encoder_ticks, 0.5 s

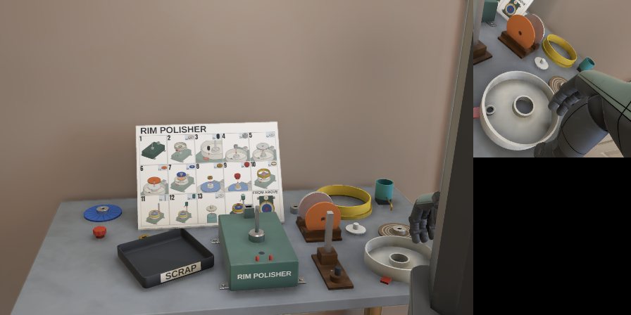R joints 5 -5 104 21 -69 -37, 523 49 61, 0 0 -100, 87 50 0, 63, tips 19 15 149, 27 97 150, 5 98 150, -16 98 145. Torso joints 765. Base. Camera -607 175 643, 90 27 -34, 29 -96 1
2102,1996,3234,2291,1260,1629,63,19,15,149,27,97,150,5,98,150,-16,98,145,765,0,0,2048

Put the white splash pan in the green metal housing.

2006,1999,3257,2236,1265,1734,63,19,15,149,27,98,150,5,98,150,-16,98,145,765,0,0,2048
